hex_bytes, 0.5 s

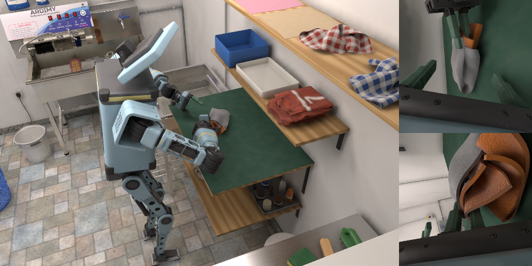R -4 1151 1509, 25 38 89, 4 92 -40, 15. L -71 1126 1581, 81 43 -39, -39 90 18, 108. Base. Camera 2092, -3 64 77, 100 5 0

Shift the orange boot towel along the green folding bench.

8E882E7C785B610662E0B800800800800800800050800800800
